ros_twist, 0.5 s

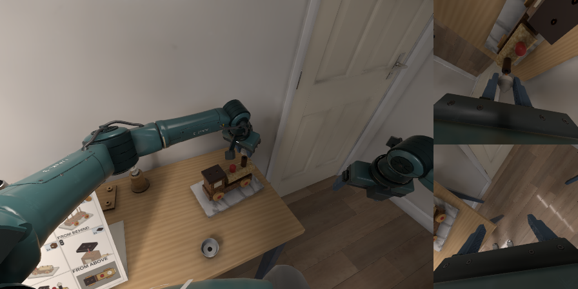R 527 -241 982, 33 -1 -94, -3 -100 0, 90. L 624 82 952, 36 -13 -92, 34 94 0, 31. Base. Head 17 41. Camera 110 25 1432, 72 22 -66, 29 -96 0

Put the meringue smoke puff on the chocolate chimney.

right_twist: {linear: {x: 0.000, y: 0.000, z: 0.000}, angular: {x: 0.00, y: 0.00, z: 0.00}}
right_gripper: {position: 0.090}
left_twist: {linear: {x: 0.000, y: 0.000, z: -0.026}, angular: {x: 0.00, y: 0.00, z: 0.00}}
left_gripper: {position: 0.030}
cmd_vel: {linear: {x: 0.000, y: 0.000}, angular: {z: 0.000}}
head: {pan: 0.00, tilt: 0.00}
